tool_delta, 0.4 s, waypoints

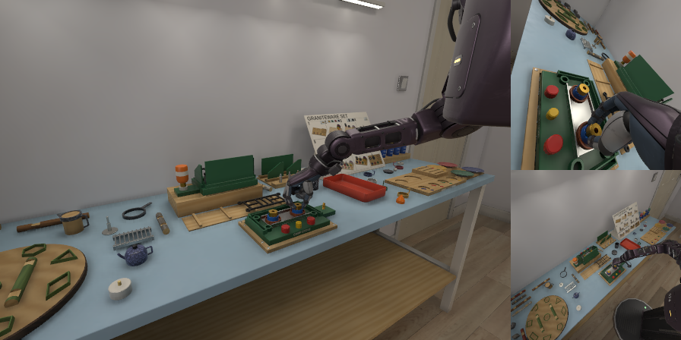R 118 300 640, 0 100 -1, -96 0 28, 14, tips 6 25 103, 19 48 104, 7 56 106, -8 33 50, -17 33 45. Base. Camera 355, 0 29 96, 100 1 0

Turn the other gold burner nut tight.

R496501499500499540486t510514496i500499500m498489496r499501498l500501499 B500500500
